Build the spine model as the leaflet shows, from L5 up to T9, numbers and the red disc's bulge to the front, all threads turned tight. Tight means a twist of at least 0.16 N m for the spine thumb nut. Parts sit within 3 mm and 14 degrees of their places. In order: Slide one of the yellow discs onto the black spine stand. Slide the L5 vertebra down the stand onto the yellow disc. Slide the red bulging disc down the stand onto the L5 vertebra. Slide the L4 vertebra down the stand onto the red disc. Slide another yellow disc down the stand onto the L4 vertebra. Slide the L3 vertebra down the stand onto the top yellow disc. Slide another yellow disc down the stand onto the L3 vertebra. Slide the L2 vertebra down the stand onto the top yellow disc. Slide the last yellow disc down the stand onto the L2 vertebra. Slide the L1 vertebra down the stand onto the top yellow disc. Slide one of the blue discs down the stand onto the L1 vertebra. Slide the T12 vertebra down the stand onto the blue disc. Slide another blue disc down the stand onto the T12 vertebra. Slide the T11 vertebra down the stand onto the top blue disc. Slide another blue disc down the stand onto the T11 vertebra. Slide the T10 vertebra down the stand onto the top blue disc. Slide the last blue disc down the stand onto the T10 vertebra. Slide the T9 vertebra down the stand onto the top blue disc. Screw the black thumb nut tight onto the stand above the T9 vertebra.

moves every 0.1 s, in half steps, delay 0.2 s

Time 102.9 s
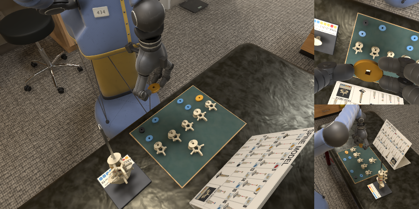C552 R492628365501600500557499582034t500471658i515525660m485530660e383518369

R457426437e466454543
R455428436e468470529
R450438431e472482521
R448446424e475486516
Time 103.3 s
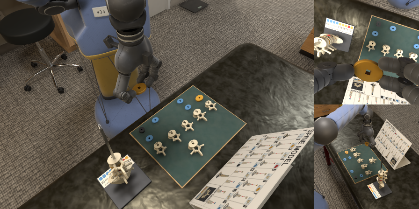C552 R482612351501600500556499583034t500471658i515525660m485530660e374508378

R446460422e479492509
R445472419t500504499m500494498e482498504
R444486421e486504498
R447500426e489510493
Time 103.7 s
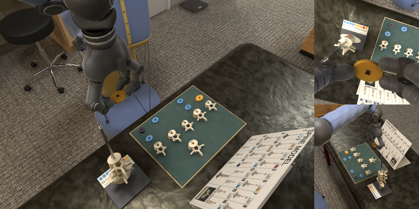C552 R469604333501600500556499583034t500471658i515525660m485530660e368506380

R464518449
R482530474
R495522495
R499506502
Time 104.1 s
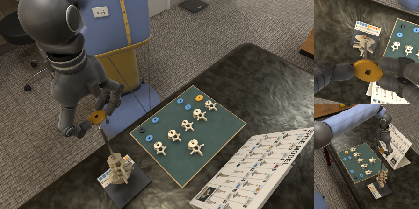C552 R461607321501600500556499583034t500471659i515525660m485529660e366509378

R501498504
hold
hold
hold
